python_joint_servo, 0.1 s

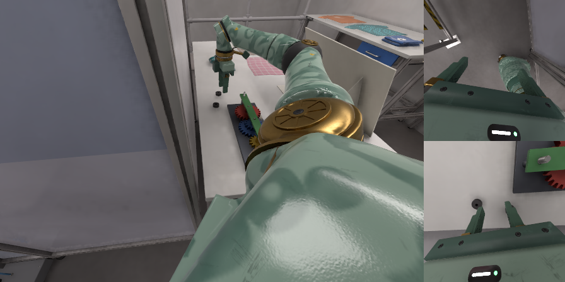R joints 70 87 -54 71 -131 114 -98, 401 -666 924, -1 -1 -100, -69 72 0, 46. L joints 2 132 0 119 144 -73 44, 409 389 999, 1 0 -100, 0 -100 0, 110. Torso joints 248. Base. Head -62 48. Camera 141 -70 1281, 31 -59 -74, -88 -47 0
right.servo_j([1.215, 1.517, -0.950, 1.232, -2.289, 1.989, -1.715])
right.gripper.move(0.046)
left.servo_j([0.031, 2.298, 0.004, 2.069, 2.517, -1.275, 0.773])
left.gripper.move(0.110)
torso.move(0.248)
base.move(0.000, 0.000, 0.000)
head.move(-1.083, 0.838)

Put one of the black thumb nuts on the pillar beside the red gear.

right.servo_j([1.238, 1.478, -0.947, 1.167, -2.330, 2.007, -1.810])
left.servo_j([0.027, 2.299, 0.006, 2.067, 2.518, -1.274, 0.773])
